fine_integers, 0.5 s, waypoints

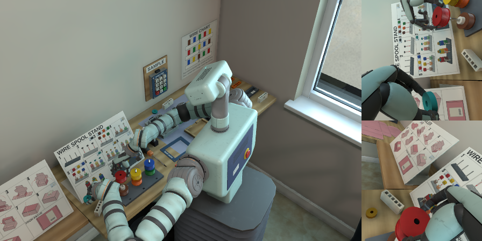R 409 163 146, -16 27 -95, 87 50 0, 31, tips 13 9 105, 13 68 106, 5 38 52. L 390 373 233, 46 39 -80, -64 76 0, 17, tips 12 -18 105, 13 -60 105, 6 -37 56. Base. Camera -379 940 1441, 39 -63 -67, -85 -52 0
40910,16319,14640,-14275,-24777,-2253,3086,1275,923,10451,1280,6752,10567,509,3786,5234,39046,37348,23269,-8636,23666,2921,1740,1244,-1818,10510,1251,-5969,10545,558,-3668,5595,0,0,0

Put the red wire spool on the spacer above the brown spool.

40899,16349,12651,-14284,-24771,-2263,1536,1367,2089,10359,1368,5620,10459,509,3788,5225,39047,37327,23273,-8634,23665,2931,250,1296,-2433,10430,1324,-5329,10430,558,-3668,5606,4,0,-2
